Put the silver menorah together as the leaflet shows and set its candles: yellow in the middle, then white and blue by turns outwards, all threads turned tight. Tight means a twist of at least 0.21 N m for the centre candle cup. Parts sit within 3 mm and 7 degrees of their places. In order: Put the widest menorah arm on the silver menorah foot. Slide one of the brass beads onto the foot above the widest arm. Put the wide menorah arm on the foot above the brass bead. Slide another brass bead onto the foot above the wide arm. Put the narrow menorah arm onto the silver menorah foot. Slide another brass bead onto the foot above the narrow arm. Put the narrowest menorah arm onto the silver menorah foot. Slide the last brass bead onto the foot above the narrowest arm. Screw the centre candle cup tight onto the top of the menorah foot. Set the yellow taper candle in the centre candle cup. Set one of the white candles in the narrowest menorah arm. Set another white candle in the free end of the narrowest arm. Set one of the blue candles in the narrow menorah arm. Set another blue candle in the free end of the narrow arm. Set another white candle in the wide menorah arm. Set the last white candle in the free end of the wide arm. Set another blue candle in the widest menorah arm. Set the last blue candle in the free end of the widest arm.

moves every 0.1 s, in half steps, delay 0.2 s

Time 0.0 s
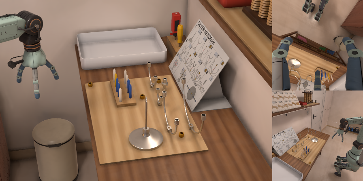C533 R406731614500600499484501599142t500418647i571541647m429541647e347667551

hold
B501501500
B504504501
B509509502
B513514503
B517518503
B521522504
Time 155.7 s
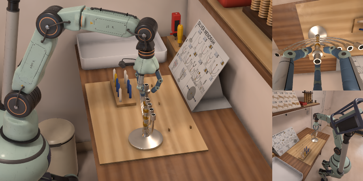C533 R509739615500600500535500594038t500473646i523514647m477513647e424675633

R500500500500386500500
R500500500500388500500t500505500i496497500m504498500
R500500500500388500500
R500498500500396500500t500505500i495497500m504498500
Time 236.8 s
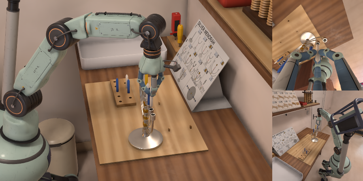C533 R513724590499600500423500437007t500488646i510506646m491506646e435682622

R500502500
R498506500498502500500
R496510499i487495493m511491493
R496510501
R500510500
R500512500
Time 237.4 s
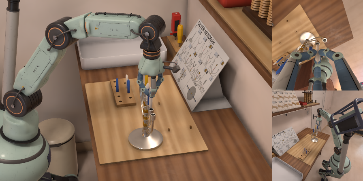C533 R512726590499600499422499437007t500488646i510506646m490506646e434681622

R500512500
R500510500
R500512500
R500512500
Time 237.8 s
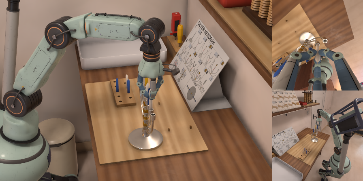C533 R512728590499600499422499437007t500488646i510506646m490506646e433681623

R500510500
R500510500
R500512500
R500508500
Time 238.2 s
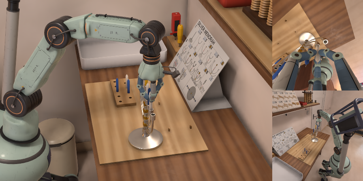C533 R512731590499600499422499437007t500488646i510506646m490506646e433681623

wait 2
Rt500506497i492496495m508494495
Rt500501499i498499499m502499499
Rt500499500i501501500m499501500
Rt500497500i503502500m497502500
Rt500497500m497501500
hold
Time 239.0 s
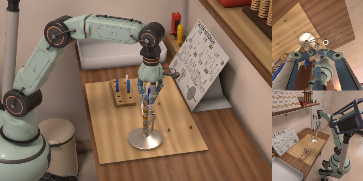C533 R512732590499600499422499437009t500487646i511506646m490506646e433681623

Ri502501500m497501500
Rt500498500
Rt500498501i502501501
Rm499501501
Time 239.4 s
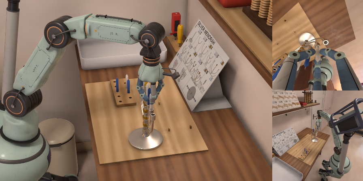C533 R512732590499600499422499437015t500484646i513508646m487507646e433681623

hold
hold
hold
hold
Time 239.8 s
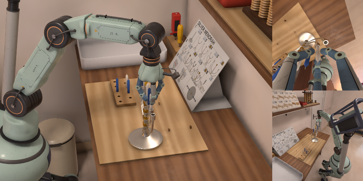C533 R512732590499600499422499437019t500482647i515509647m485509647e433681623

hold
hold
hold
hold
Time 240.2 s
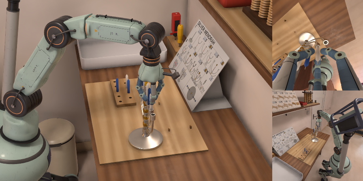C533 R512732590499600499422499437020t500482647i515509647m485509647e433681623

hold
hold
R500496500
R500476500
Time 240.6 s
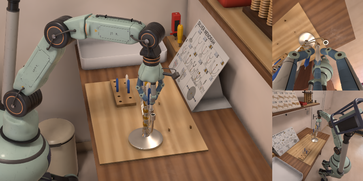C533 R512732590499600499422499437020t500482647i515509647m485509647e433681623

R500452500500498498500t500497500i503502500m497502500
R499424506500494498500
R497406515500490500500t500497500
R493408534500488502500
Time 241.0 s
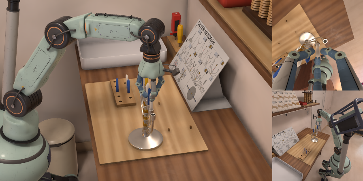C533 R512727590500600499423499437021t500481647i516509647m484509647e433681623

R488422558500488502500
R483448581500488500500
R480478596502488500500
R477504603502486502500
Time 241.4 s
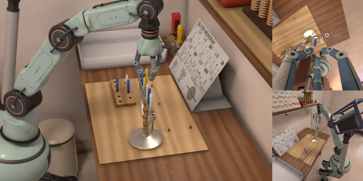C533 R511708598500600499428499431026t500479647i518511647m482511647e437683622

R477522603500486502500
R479536601500488500500
R480544596502488500500
R481550592502488500500
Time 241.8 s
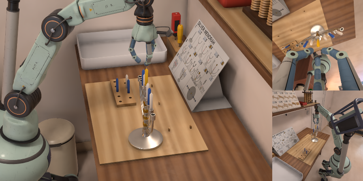C533 R506707619499600499435499424027t500479647i518511647m482511647e427677632

R481554592502488500500
R481556592502488500500
R482558590502488500500
R482562588502488500500
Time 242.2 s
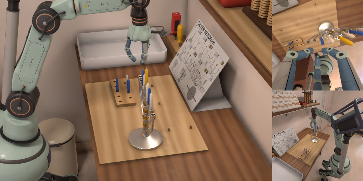C533 R503716637500600499441499419027t500479647i518511647m482511647e417673638

R482562586502488500500
R482560586502488500500
R482560586502488502500
R482562586500486502500
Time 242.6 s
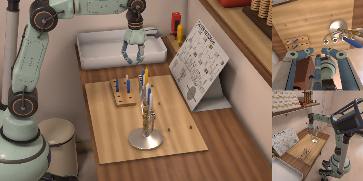C533 R499730657500600499449499414027t500479647i518511647m482511647e414672640

R482564588500486500500
R482566588502488500500
R483564585502488500500
R483564583502488500500
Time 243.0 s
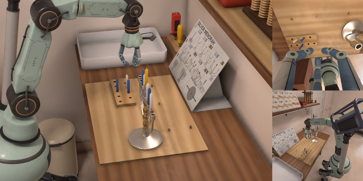C533 R495745678500600498459498409027t500479647i518511647m482511647e416673644

R482566586502488500500
R483566581502488500500
R485568575502488502500
R489560553502492502500
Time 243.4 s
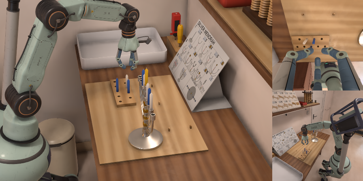C533 R491759696500600499467499406027t500479647i518511647m482511647e421676650

R495554532502494500500
R497554515
R499556504
R500550500
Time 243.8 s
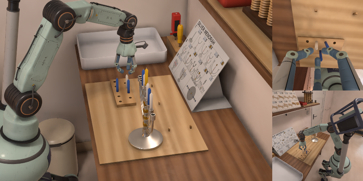C533 R488772709499600499474499403027t500479647i518511647m482511647e426680657

R500540498
R500522498
hold
R500500500
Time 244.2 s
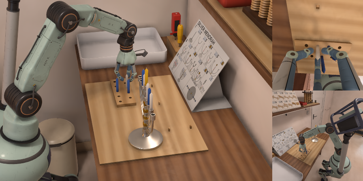C533 R488782709499600499474499403027t500479647i518511647m482511647e429682659

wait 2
Rt500505500i496497500m505497500
hold
Rt500506500i495497500m505497500
Rt500505500i495497500m505497500
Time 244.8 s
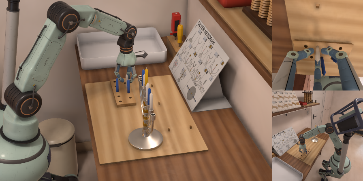C533 R488784709500600500474499403025t500480647i517510647m482510647e429682659

Rt500505500i495497500m505497500
Rt500505500i495497500m505497500
Ri497499500m502499500
Rt500504497i494497496m506496496
